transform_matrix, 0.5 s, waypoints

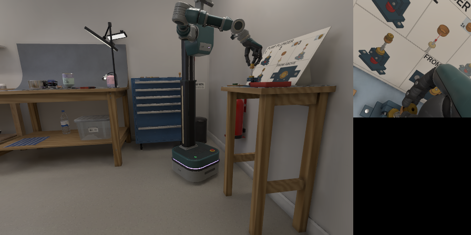R 587 -97 991, -1 0 -100, 56 83 0, 9, tips 15 31 124, 22 50 124, 6 62 126, -10 43 56, -22 42 51. Base. Camera 1120 -1040 884, -79 58 -20, 59 80 -2
matrix: -0.830 0.558 -0.007 0.587 0.558 0.830 0.004 -0.097 0.008 -0.001 -1.000 0.991; gripper: 0.009; thumb: 0.015 0.031 0.124; index: 0.022 0.050 0.124; middle: 0.006 0.062 0.126; ring: -0.010 0.043 0.056; little: -0.022 0.042 0.051
base: 0.000 0.000 0.000

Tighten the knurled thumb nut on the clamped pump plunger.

matrix: -0.969 -0.248 0.004 0.591 -0.248 0.969 0.006 -0.099 -0.006 0.004 -1.000 0.991; gripper: 0.028; thumb: 0.014 0.024 0.124; index: 0.024 0.069 0.125; middle: 0.006 0.067 0.126; ring: -0.010 0.040 0.061; little: -0.021 0.040 0.054
